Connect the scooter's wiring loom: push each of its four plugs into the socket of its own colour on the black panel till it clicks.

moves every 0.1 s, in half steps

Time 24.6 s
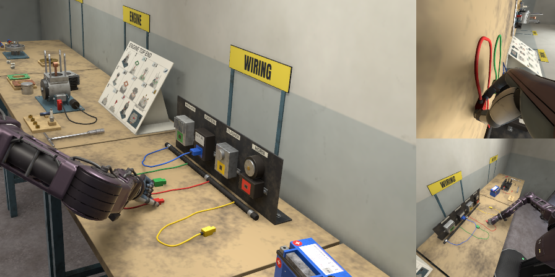C522 R473669551568564536453500589005t512527604i515553605m505537561r492533554l482533549e453612455

Rt504532483m500500497r500500497l500500498
Rt506532483i504468482m500500497l500500498
Rr500500498
R500490500m500500497r500500498l501500498
R499472502
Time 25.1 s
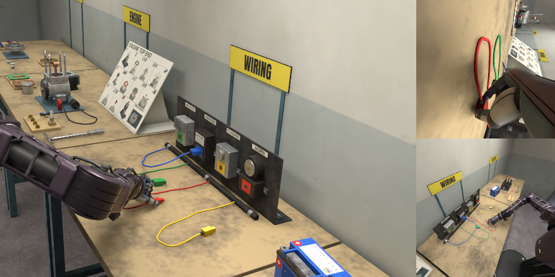C522 R473669551568564536453500589004t511528604i513553605m505537556r492533551l483533546e453612455

R510452499i506469483m500500497r500500498l500500498
R529436492
R557440483500498500500
R587456473500496500500m500501498r500501498l500501498
R609472468
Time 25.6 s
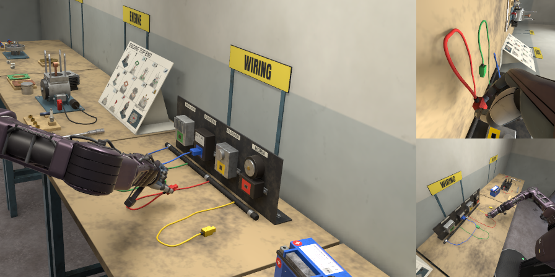C522 R486657547567564537452500588005t512528604i513553605m505537553r492534549l482534544e455599454

R617478466
R618478464498498499500
R617478466t506532483r499501499l500501500e516454547
R612480470498498499500
R597488482500498500500e516510543
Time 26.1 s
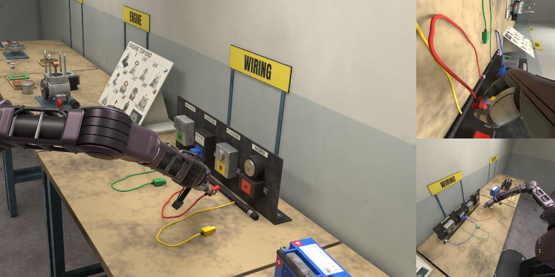C522 R513652540566564538450500587005t513528604i513553605m505538553r491535547l482535543e458585463

R579494497e515522542
R557500511r500501500e514528539
R534502514e510522530
Re505510515
hold
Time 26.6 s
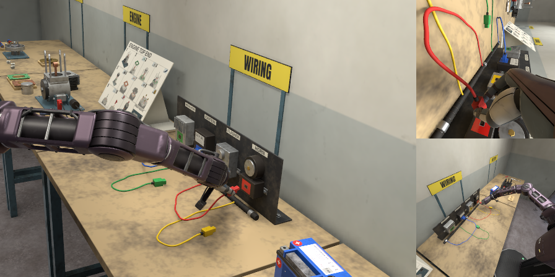C522 R524652541566564539450500586005t514528604i513553605m505538553r491536547l482535543e461590472

hold
R497498501
R501498503497500501500
R507496504492494505500e502498520
R513496506488490509500e506502536
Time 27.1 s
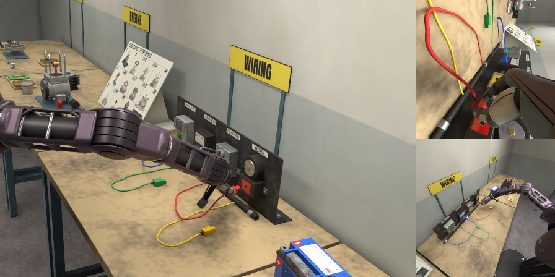C522 R525652541564566538448501585005t514528604i513553605m505538553r491536547l482535543e461589473

R516496508483486513500e510510553
R516496508483488513500e510512557
R515496509488492509500e506516548
R514498508e504520533
R509498508
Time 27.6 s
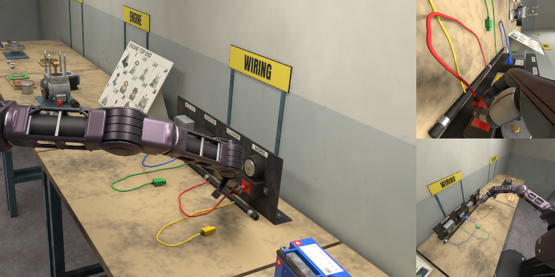C522 R529652543556574536442505581005t514528604i513553605m505538553r491536547l482535543e463592484

R509500505
R506494506
R504492505t503532484
R504490505499498497500
R507490504498496496500
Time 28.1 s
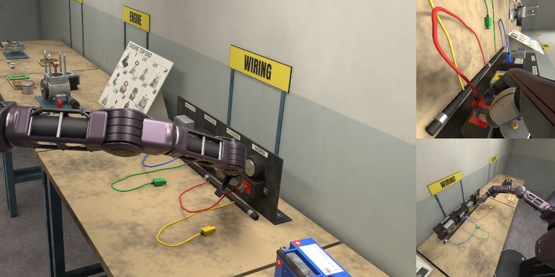C522 R530651544556574536441506581005t515528604i513553605m505538553r491536547l482535543e463594487

R509494508495494497500
R510496506495494497500
R509498505
Rt500531484i507468483
hold
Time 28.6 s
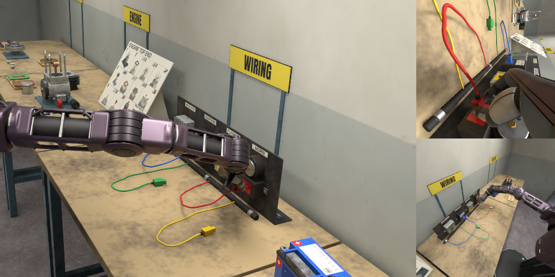C522 R531651545556575536438508578004t517528604i513553605m505538553r491536547l482535543e463596492

hold
R500498500t498517494i503482494
R497498501t501500500i500499500
R496498500t500498500i500502500
R497500498t500496500i500504500
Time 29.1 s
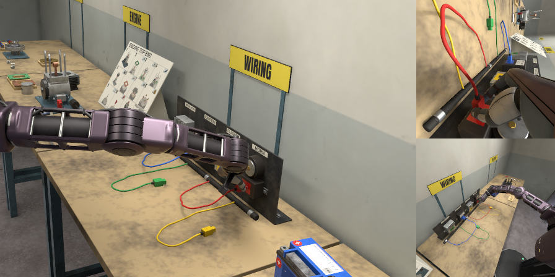C522 R531651545556574536439508578008t517526604i513555605m505538553r491536547l482535543e463595490

R492502498507502492500t500496500i500504500e499500460
R489502495514504485500e499504436
R487502494517504480500t499496500i500500499m500499503r500500501l500499502e496506425
R487502494517504480500t497497500i500499500m500500505r500499503
R486502496519504481500m500500505r500497504l501498504
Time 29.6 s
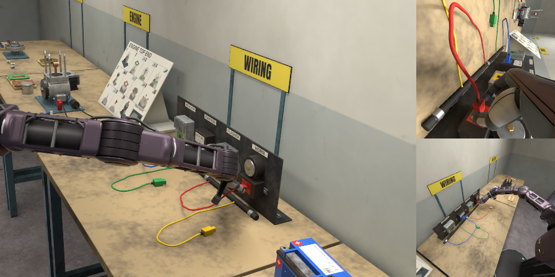C522 R530651544566563542442507581014t515521604i513558605m505537556r491535549l481534545e463596478

R483506497520504479500t497499500m500500505r500499505l500500503
R483506494520504479500t498500500m500500502l500500503
R483506494520504479500m500500502r500500502l500500502
R485504493519506481500m500500502r500500502
R487504494519506481500
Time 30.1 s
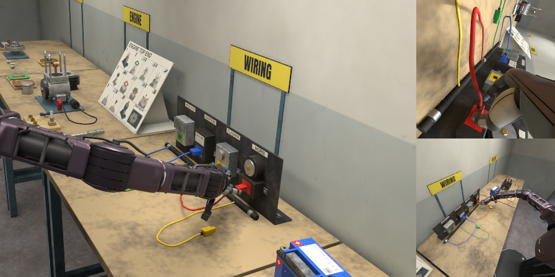C522 R527652542576544547446503584014t513521604i513558606m506537560r492534554l482533548e459603466

R489504495519504481500m500500502r500500502l500500501
R488504497519504481500m500500502
R492502498
R496500500504502493500
hold
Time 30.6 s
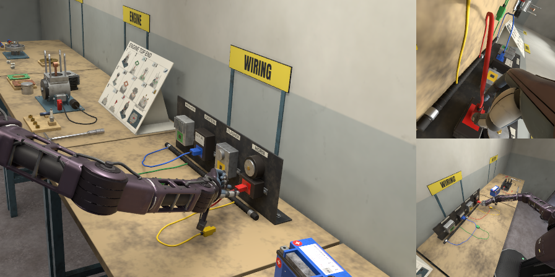C522 R526652542582531549449500586014t513521604i513557606m506537562r492534555l481534549e456612460

hold
hold
Rt499505500i500494500l501499501
R497500501
Rt500505500i501494500
Rt500504500i500496500
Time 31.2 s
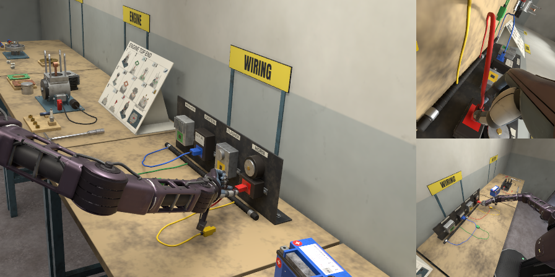C522 R526653542582531549449500586006t512526604i513552606m506537562r492534555l482533550e456613460

R497498501t501504499i501495499
Rt502516494i503483493m500500498r500500498l500500498
Rt501505499i501494498m499500500r500501500l500500499
R499498502t501513496i502487495m500500498r500501498l500500498
R499498502t502520491i504480490m500500497r500500498l501500498
R501498503t502519491i504481490
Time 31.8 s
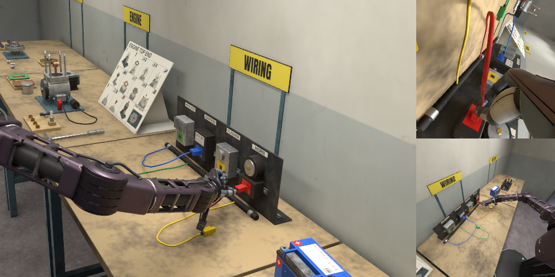C522 R525653542582531549449500586000t513531603i514545604m505537560r492534554l482533548e456613461

R504498505t501515494i503484493m500500497r500500498l501500498
R506498506t501511497i502489496m500500497r500500498l500500498
R509498508t500507498i501493497r500500498
R513498510t500505499i501494499m500500497r500500498l500500498
R515498514t500504499i501496499r500500498l500501498
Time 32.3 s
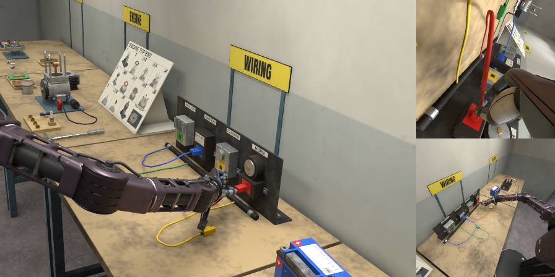C522 R526653542582531549448500586000t513531603i514545604m505537556r492534551l482533546e456613462

R517496515t500502500i501497500r500501498l500501499
R518496516t499502500i500499500m500500501r500501500l500501500
R521498515t499499500i499501500m500500502r500501501l500500502
R519500514m500500504r500500503l500500503
R521500515m500500504r500500503
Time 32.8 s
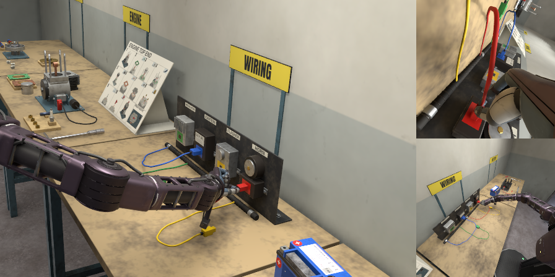C522 R527652543581531549448500586000t514531603i514545605m505537557r492535551l482534546e457613464

R523500516t499499501r500499503l500500502
Rt499501501i500499500m500500502
Rt499504500i500495499m500499500r499500500
Rm500500498r500500498l501500499
Rt499503500i500496499l501500498
R521500515t499502500i500498499
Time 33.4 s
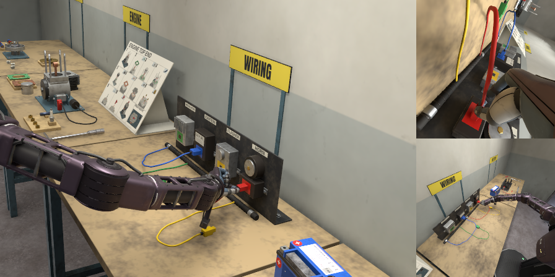C522 R527652543581531549448501586000t514531604i514545605m505537558r492534552l482534547e457613465

R514500511t499498500i500503500m500500501r500501500l501500500
R506500506t499490501i499512501m500499503r500500502l500500501
R500498504t499485501i499517501l500499503
R496498500t498483502i498519501m500499503l500499503
R490496494t498483502i499511500m500500502r500500502
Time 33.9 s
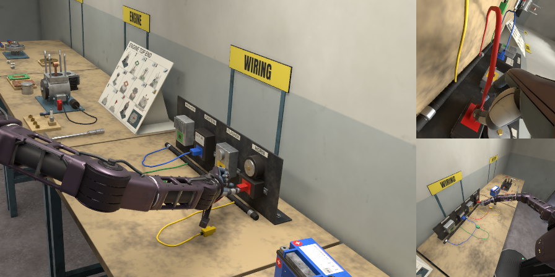C522 R527652544582531549449501586014t513521604i513560606m505536561r492534553l482533549e457612463

R479490488t499492500
R472470488498498503500t500499500i500500499m500501501r500500502l500500501
R470452484496496507500i500499500
R465440477493494512500
R457438462490494517500
